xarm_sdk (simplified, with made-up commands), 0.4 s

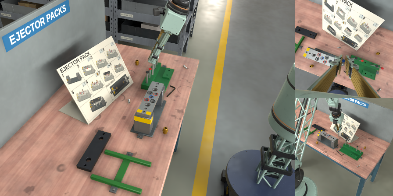R 187 -772 237, 5 -32 -95, -98 -21 2, 12. Camera 1184 -546 821, -76 -18 -63, -28 96 6
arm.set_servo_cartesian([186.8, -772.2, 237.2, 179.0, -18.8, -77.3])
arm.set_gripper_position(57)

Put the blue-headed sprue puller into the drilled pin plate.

arm.set_servo_cartesian([286.0, -748.2, 229.3, 180.0, -18.3, -71.0])
arm.set_gripper_position(0)
